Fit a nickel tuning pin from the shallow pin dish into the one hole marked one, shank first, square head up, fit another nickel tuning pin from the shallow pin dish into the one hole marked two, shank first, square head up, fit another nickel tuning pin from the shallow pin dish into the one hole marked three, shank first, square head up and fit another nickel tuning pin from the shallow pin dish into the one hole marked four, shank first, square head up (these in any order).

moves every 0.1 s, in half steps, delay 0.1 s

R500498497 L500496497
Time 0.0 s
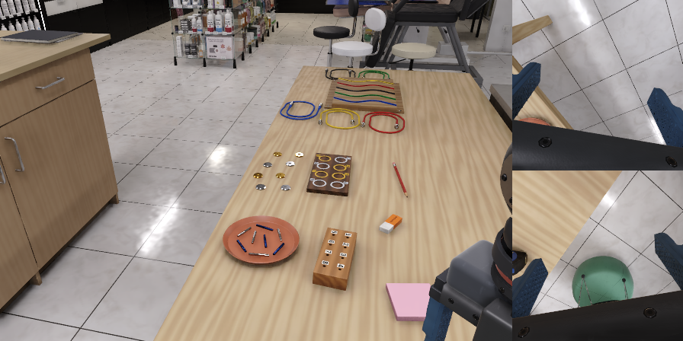C529 R550585305500600500558500419110e548544179 L397563393500600500441500581110e274536391

L511500500500506500500
L530504504500518500492
L547506510500526500500
L559508514500532500486
L562512514500536500500
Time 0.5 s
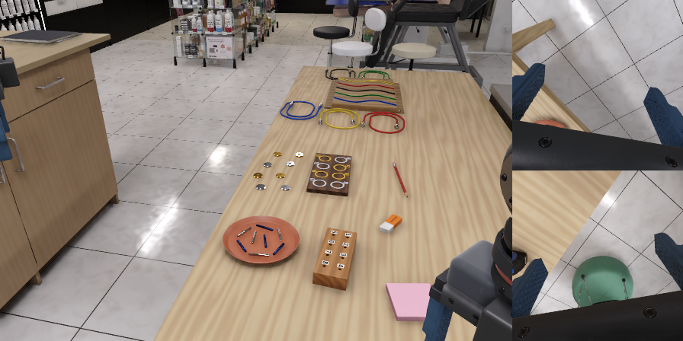C529 R550585305500600500558500419110e548545179 L407565395500600500457500590088e282529395

L565514514501536499486e566448521
L562514514501536499500e568452520
L561514513501536499487e566458518
R497496497 L559518514501536499500
L559518514501534499486e571482520
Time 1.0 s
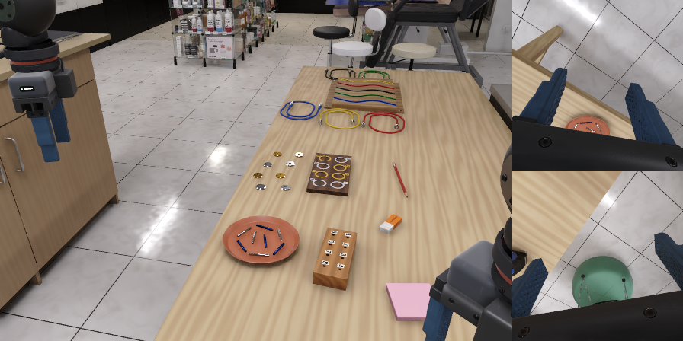C529 R550585305500600500558500419110e548544179 L424571400500600500491500600061e298518399

L558520513500534500500e572494521
L558522513500536500486e572492518
L558520513501536499500e571484514
R499496496 L557522511501536499487
L554522511501536499500
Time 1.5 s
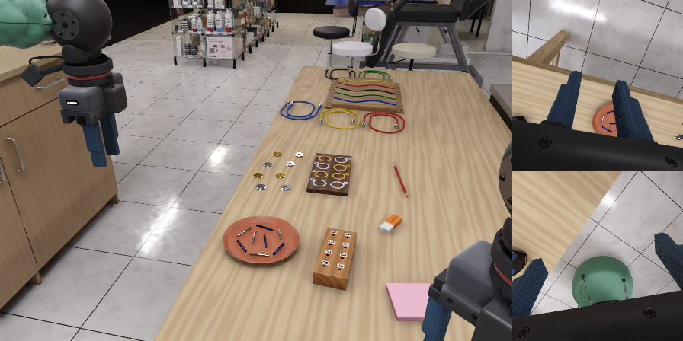C529 R550585306500600500558500419110e548544179 L441577405499600500525500597020e314515403

L552524513500536497494
L552526513500536497500
L548526511501534499500e572492507
L547526510501534501500
L547524510500536500500
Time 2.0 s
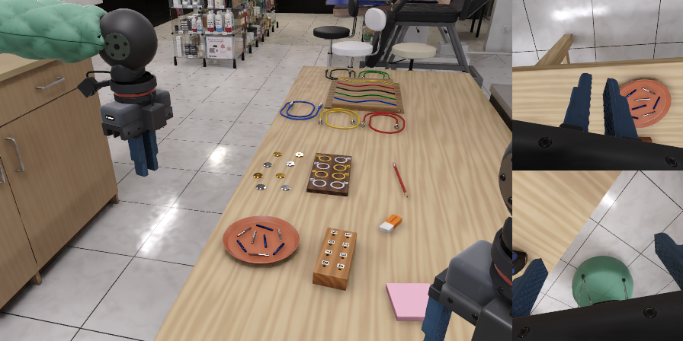C529 R550585306500600500558500419110e548544179 L455585409500600500556500583014e329514405

L544528510501536499500
L542530511501536499500
L541530510501534499500
L538530507500534500500e562512503
L535530507500536500500e561510502
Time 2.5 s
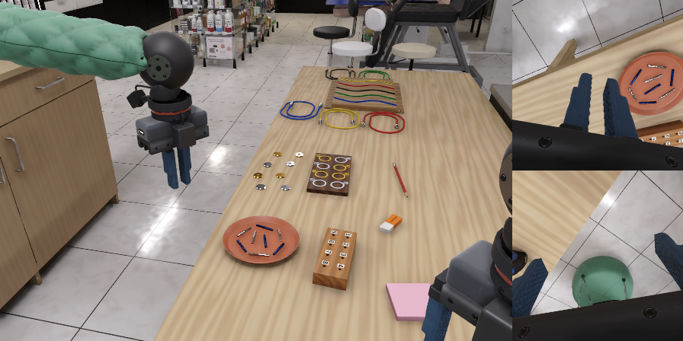C529 R550585305500600500558500419110e548544179 L467595412500600500580501559014e341516407

L535530507501536499500e558516502
L528526506501532499500e549518501
L521522504500526500500e545514500
L513512501500516500500e534512500
L506502500501506499500
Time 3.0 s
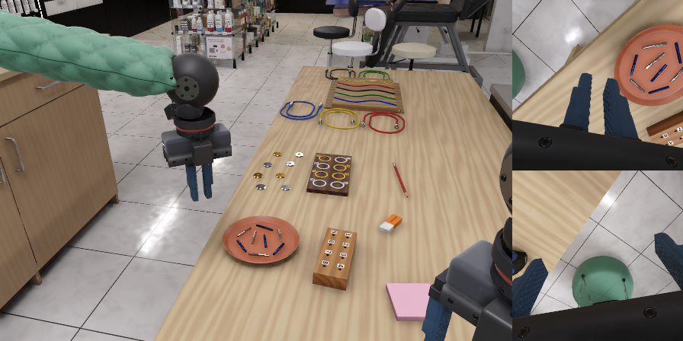C529 R550585305500600500558500419110e548544179 L474602415499600500593501536014e350519407

hold
L497496497
hold
hold
L500496497
L499492496
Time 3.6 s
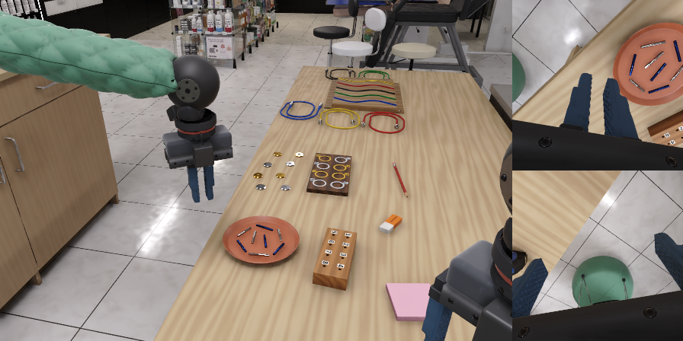C529 R550585305500600500558500419110e548544179 L474602415500600500593500536014e349519407

hold
L499494496
hold
hold
L507500504496512499500
L516504510492522497500
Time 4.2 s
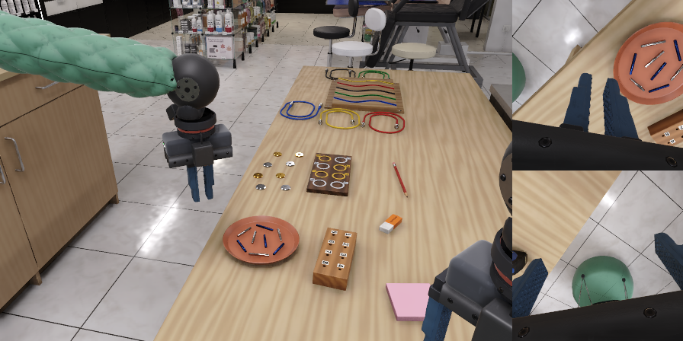C529 R550585305500600500558500419110e548544179 L474602415500600500594500535014e350520407

L520508514490530499500
L523510517490534499500
L525512514489534497500e552522499
L524514516489534497497e557522497
L524516518489536500500
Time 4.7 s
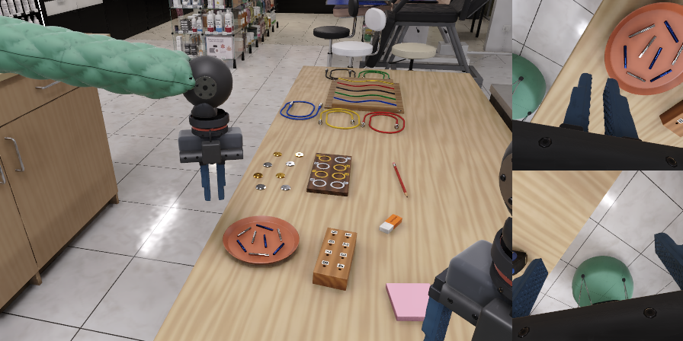C529 R550585306500600500558500419110e548544179 L480606419500599489600500505014e357524407

L523520517489536500500
L523522514489534500500
L521524516489536503500
L520524514489536503500e578532487
L518526513489534503500e578530485
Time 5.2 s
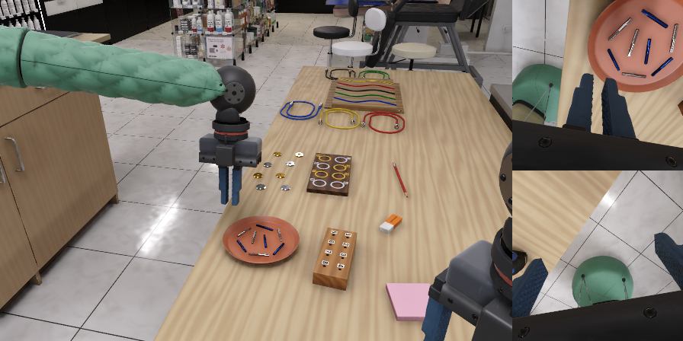C529 R550585305500600500558500419110e548544179 L487613425493597478596500471011e370532406

L514526511490534504500
L513530510492536506500
L510532507492536506500
L506532506492534506500
L503528503493528507500
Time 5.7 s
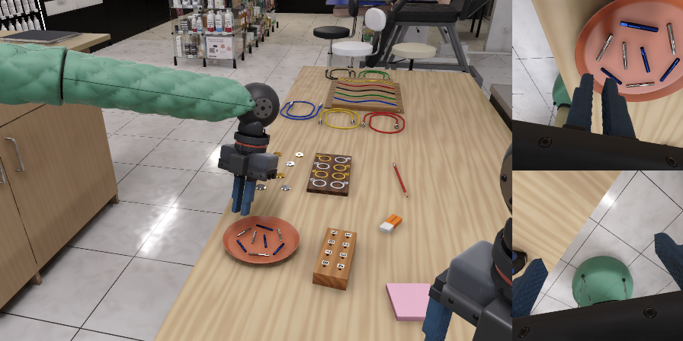C529 R550585305500600500558500419110e548544179 L491622428481594473581500441011e384539402

L501520501494522506500
L499508499499512501500
L499500496500504500500
hold
hold
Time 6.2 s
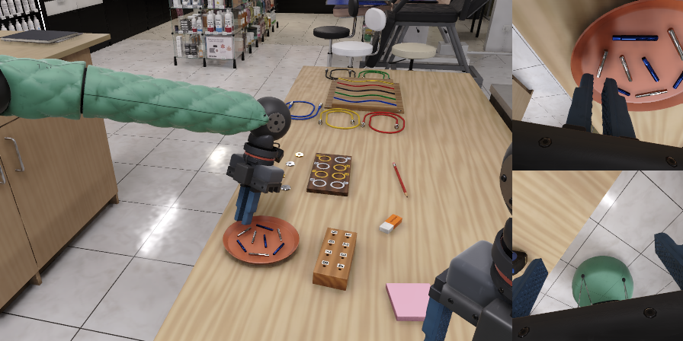C529 R550585305500600500558500419110e548544179 L491626429474592472572499431011e389542401

L500506500496500507500e551520483
L500516500490500513500e569532470
L501518499487500513500
R500498497 L500516497489500511500
L497510497
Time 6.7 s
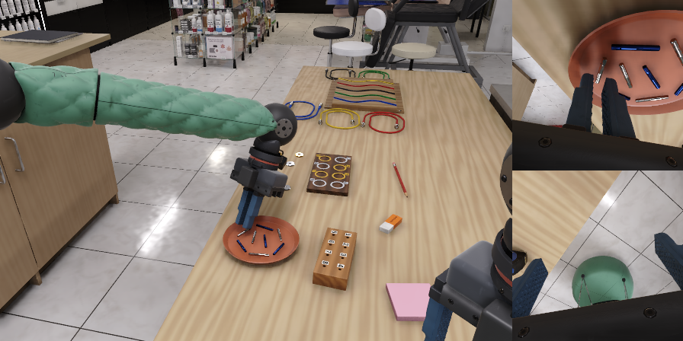C529 R550586305500600500558500419110e548544179 L491630429467588465572500431011e397547397

L496506496499500501500
L494502497
R499496499 L497502497
hold
hold
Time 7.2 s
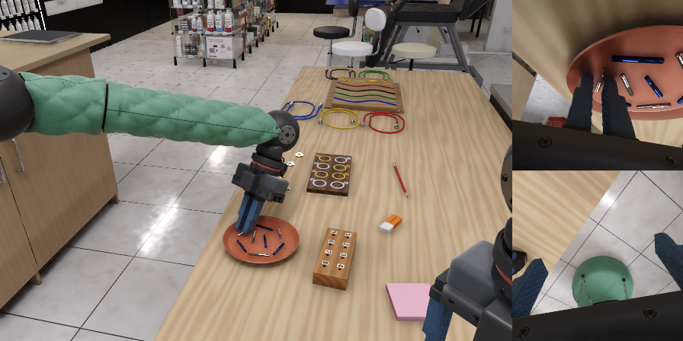C529 R550585305500600500558500419110e548544179 L491632429465587464572500431011e398548397

hold
L499498499500500500489
hold
hold
L499498496
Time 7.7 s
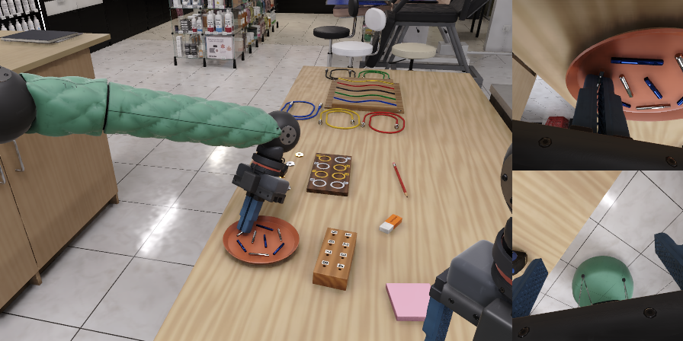C529 R550585305500600500558500419110e548544179 L491632429465586464572500431003e398548397

hold
hold
L501480496506494494500
L506464492511490492500
L510458490517484486500
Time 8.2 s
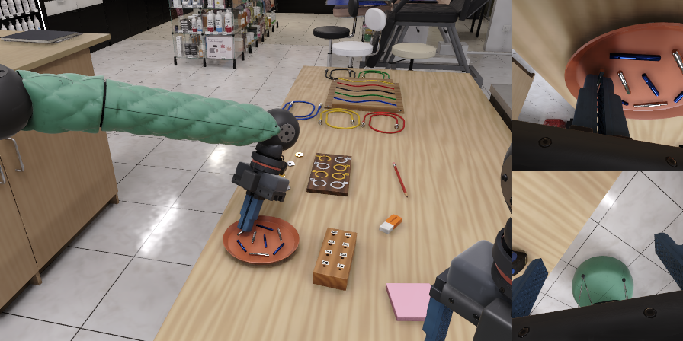C529 R550585306500600500558500419110e548544179 L492629429469589466575500433003e394545399

L517464489520480483500e483474506
L524468487521476482500
L530470484523478483500
L533474482524478484500
R500498497 L538474479527476484500
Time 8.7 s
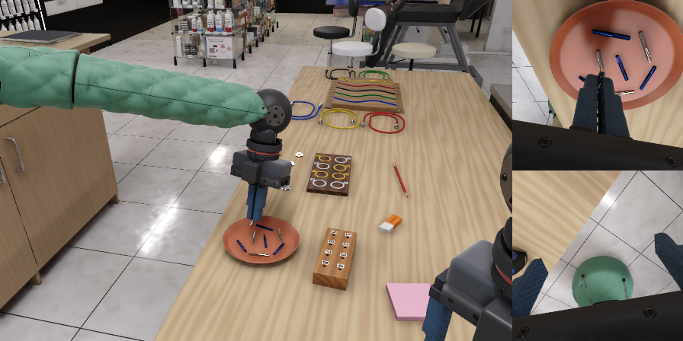C529 R550585305500600500558500419110e548544179 L499621425489598482587500450003e385535402

L540478480527478487500
L544478479527478487500e533482487
L547480476527478487500e542478483
L547482476527478490500
L550484476528478492500
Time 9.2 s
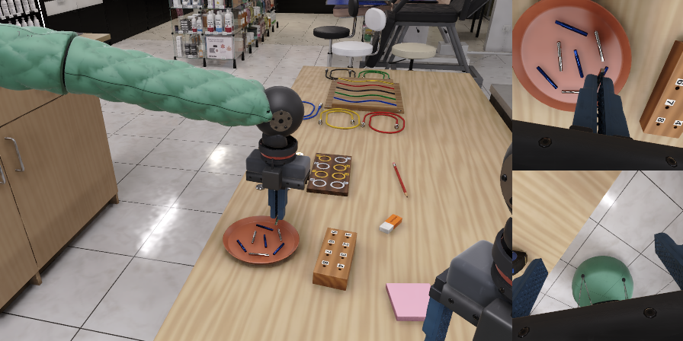C529 R550585305500600500558500419110e548544179 L512617420502600507595500470003e388527400

L550486476528478492500
L551488477528478494500
L551488477530478496500e584488459
L551490475530478496500e589488453
L550490476530478496500
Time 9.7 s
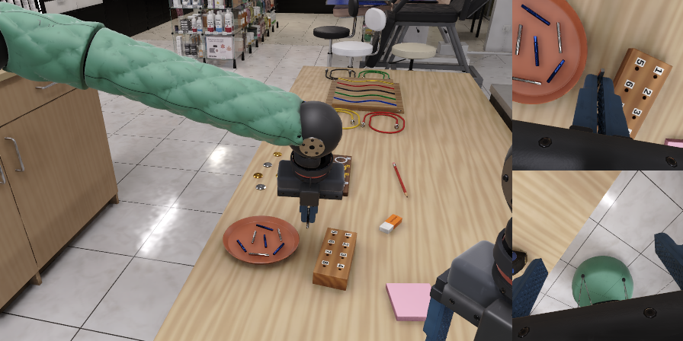C529 R550585305500600500558500419110e548544179 L526614414503594534600500491003e403520392

L547492482530478499500
R497496500 L544494482530478501500
L542496483530478501500e589542448
L540498486530478501500e588552446
L534502489530478504500e589546437
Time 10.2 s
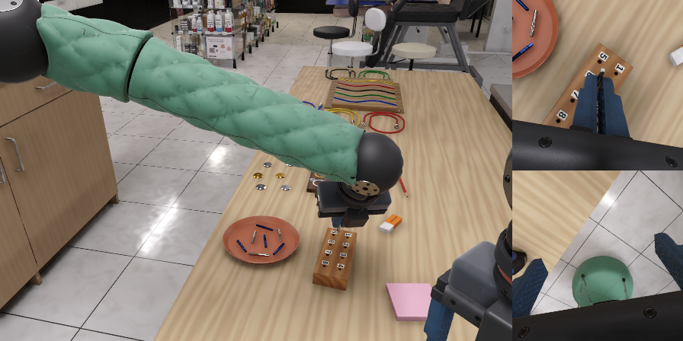C529 R550585305500600500558500419110e548544179 L539614410493581558599500513003e423522380

L530500487528478506500e589546431
L527498490528478506500e585568435
L521500493530478507500e579580435
L514504497530478510500e579578427
L508504500527478510500e578570420
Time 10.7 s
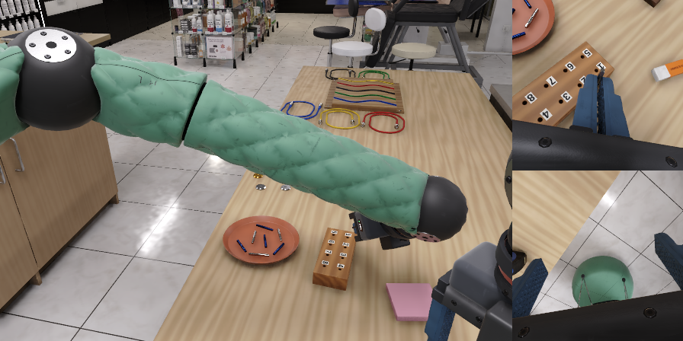C529 R551585305500600500558500419110e548544179 L547615407474562574594500533003e441533365

L504502501523482509500
L500498503518486507500
L494498503510492504500
hold
hold
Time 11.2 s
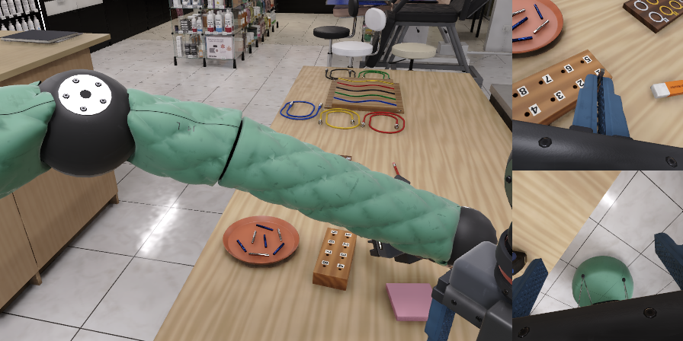C529 R550585305500600500558500419110e548544179 L548616408462550578590500544003e449539356

hold
L491500511
L486502525
L480506534
L480512534
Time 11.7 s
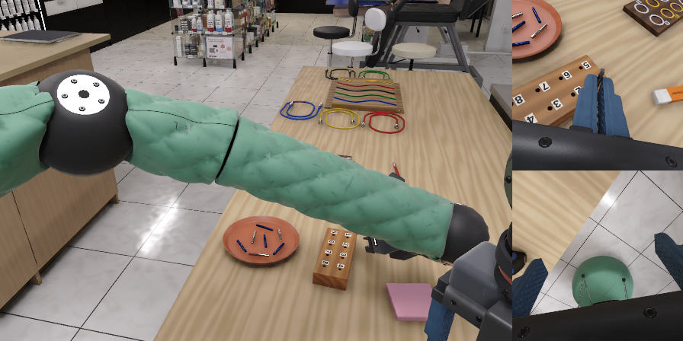C529 R551585305500600500558500419110e548544179 L546617412462550578590501544003e448540358

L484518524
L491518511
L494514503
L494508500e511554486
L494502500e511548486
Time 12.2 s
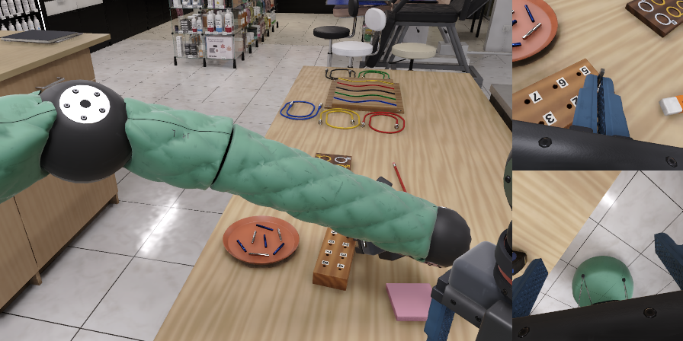C529 R551585305500600500558500419110e548544179 L544621415462550578590500544003e446544360

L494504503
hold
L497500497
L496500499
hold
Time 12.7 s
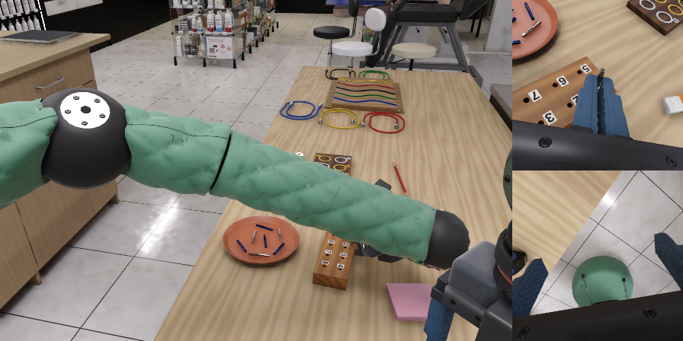C529 R550585305500600500558500419110e548544179 L544623416462550578590500544003e446546360

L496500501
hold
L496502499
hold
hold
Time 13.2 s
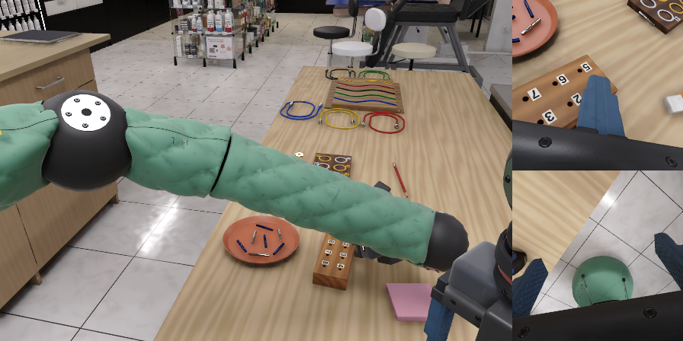C529 R550585305500600500558500419110e548544179 L544624416462550578590500544000e446547360

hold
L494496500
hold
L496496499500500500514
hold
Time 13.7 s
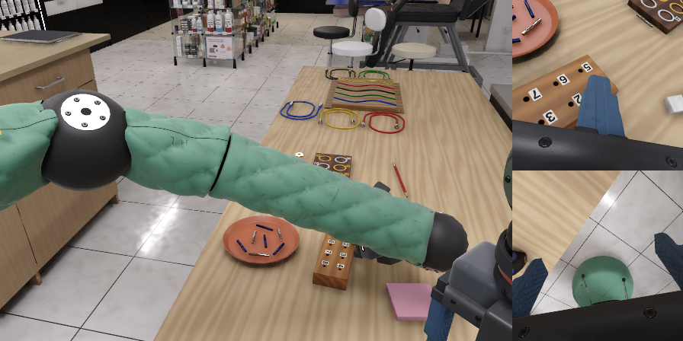C529 R550585305500600500558500419110e548544179 L544623416462550578590501544000e446546360

hold
hold
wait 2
L497486500492504494500
L501470501482508490500
L507456504473510487500
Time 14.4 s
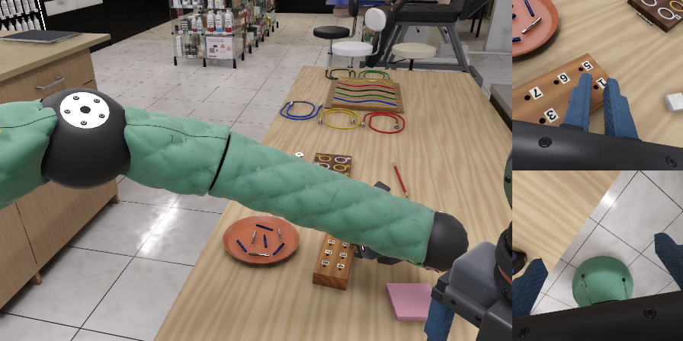C529 R551586305500600500558500419110e548544179 L544622416465555576591500542014e443542364

L514454503470512487500
L520450506467512487500
L524454507466512489500
L527454510466512489500
L530458507467514490500
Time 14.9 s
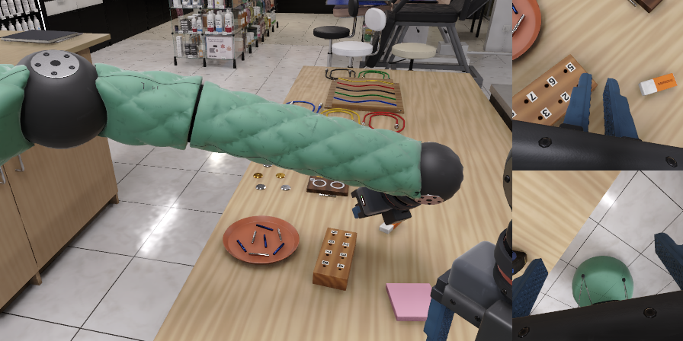C529 R550585305500600500558500419110e548544179 L550610417480578559595500531014e436536370

L528464509467514490500e525516475
L524472507467512490500
L520478506472510491500
L511488503479508496500
L504494501489506497500
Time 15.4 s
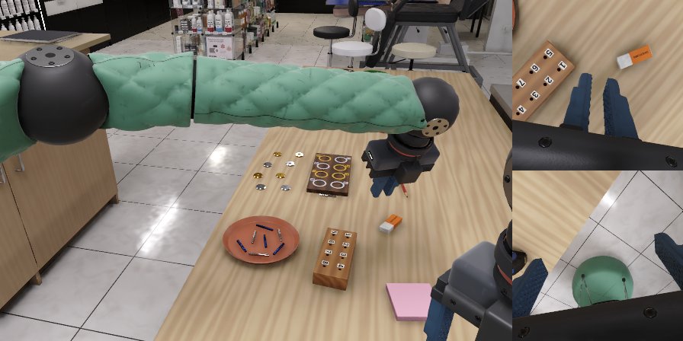C529 R550585305500600500558500419110e548544179 L558602419492593536598500520014e438537369

hold
hold
hold
hold
hold
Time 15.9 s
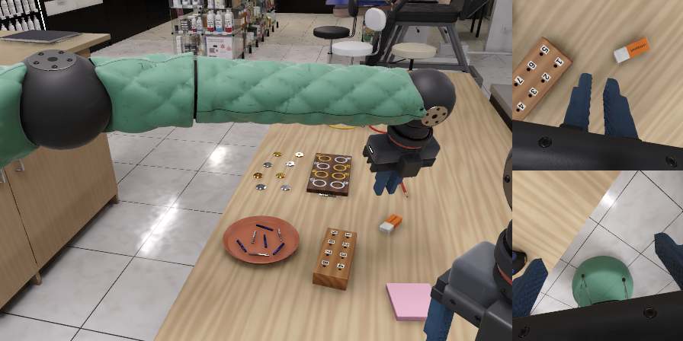C529 R550585305500600500558500419110e548544179 L558602419493594533598500518014e438537369

L496496499
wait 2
L483502528506504500500
L470510558511510500500
L460522579513512501500
L457532585513514501500e501536501
L457544585514514500500e496540504
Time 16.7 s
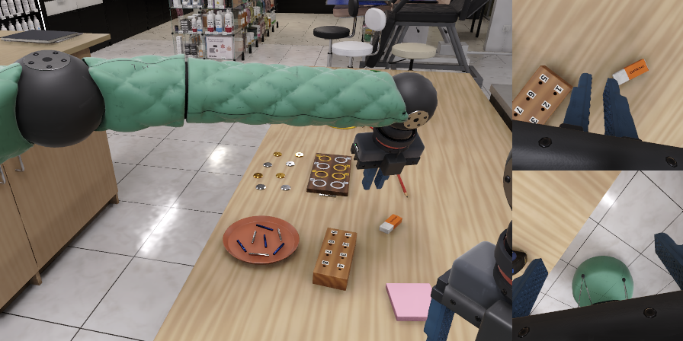C529 R550585305500600500558500419110e548544179 L553606433495591541599500511014e432539375

L460546579514514500500e499546501
L460554579516516501500
L465554572516516499500
L467552558516514499500
L476538541513512499500
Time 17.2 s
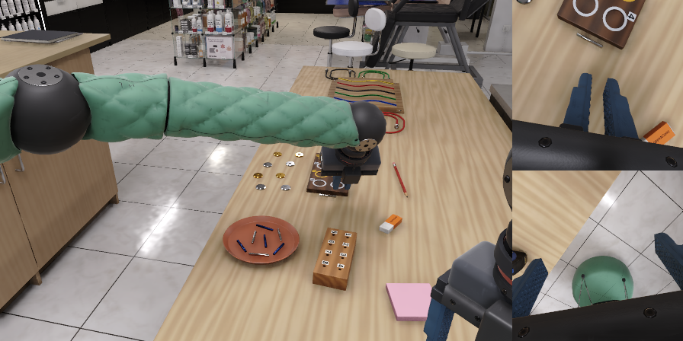C529 R550585305500600500558500419110e548544179 L543622454502585553600500497014e424546382

L487520521
hold
hold
hold
L496498499494506494500
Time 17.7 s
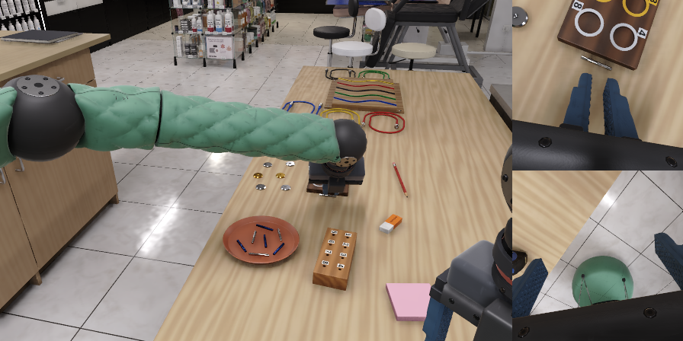C529 R550585305500600500558500419110e548544179 L541626458504582557600500493014e422548383

L497500500487510490500
L499502504480514486500
L501504507477516483500
L501504510476518482500e506538494
L500504508476518482500
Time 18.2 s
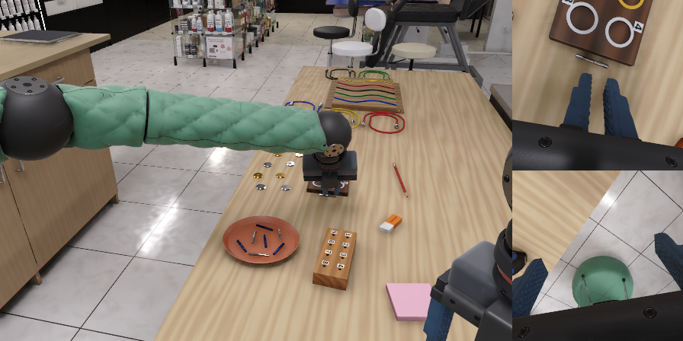C529 R550585305500600500558500419110e548544179 L542627460520588542598487483014e415551388

L501502510476516482500
L501504510477516483500
L500504508477518483500
L497502508479516482500
L494504503482514484500
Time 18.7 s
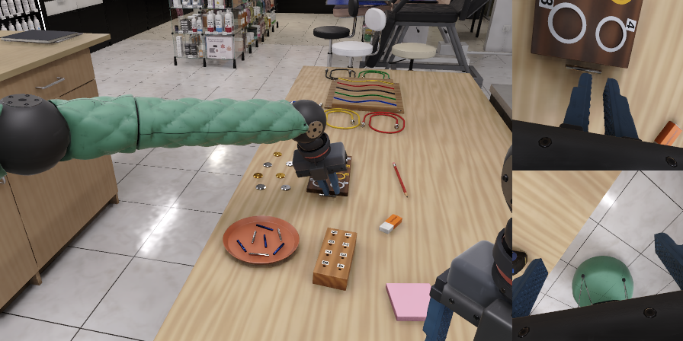C529 R550585305500600500558500419110e548544179 L543629463539590517590466473014e412560389

L494500500484510487500
L494500497492506492500
L496502496
L496500493
L496500490
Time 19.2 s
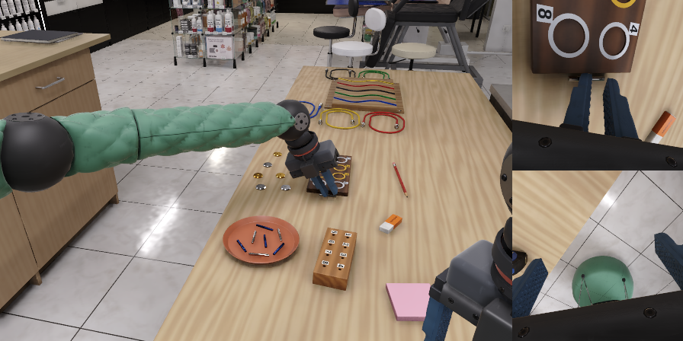C529 R550585305500600500558500419110e548544179 L543631465547588506585456470014e413563388

L494500489
L494502486
L494502483
L494502480
L496496484
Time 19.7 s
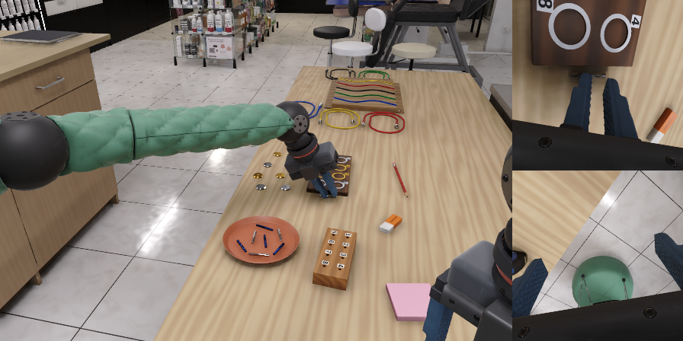C529 R550585305500600500558500419110e548544179 L542631462547588506585456470013e409563390

L497490489
L497488492
hold
L496490496
hold
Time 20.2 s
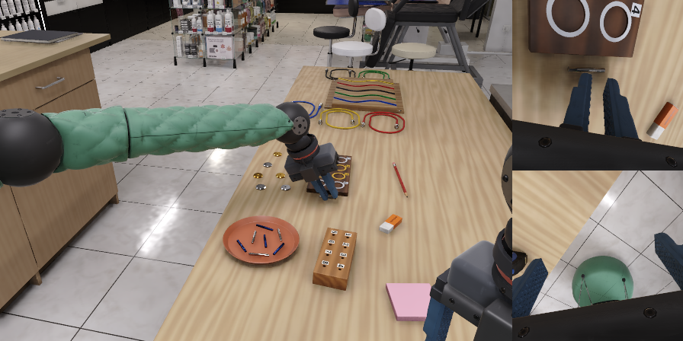C529 R550585305500600500558500419110e548544179 L542631460547588506585457470014e407563391

hold
hold
hold
L499494496
L499494496
hold
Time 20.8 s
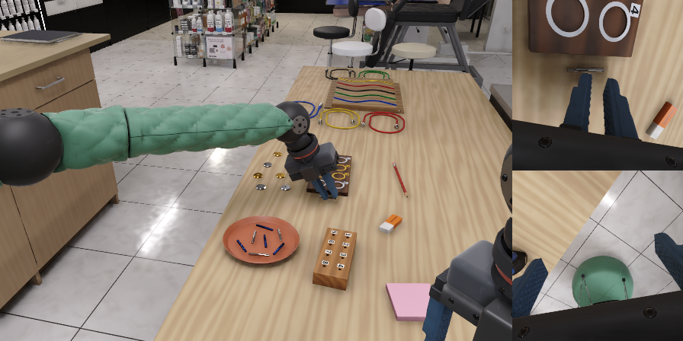C529 R550585305500600500558500419110e548544179 L542631460547588506585457470014e408563391

hold
L501492510
L504492521
L501498513
R500498497 L496502501
L494500494
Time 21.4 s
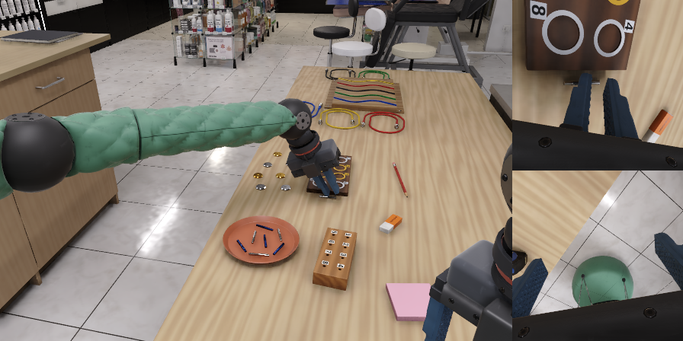C529 R550585305500600500558500419110e548544179 L543631464547588506585457471013e414563387

R496496499 L494500492
L494500489
L493502484
L492502480
L493502479
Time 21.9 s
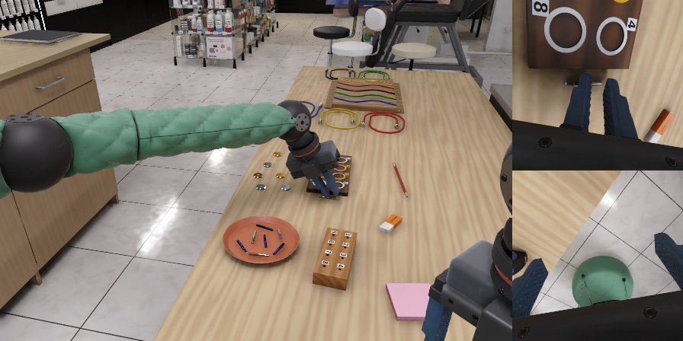C529 R550585305500600500558500419110e548544179 L543631463547588506585456470013e410564389

L494502480e523506486
L494504480
R500498497 L494504480
L494502480
L497496483
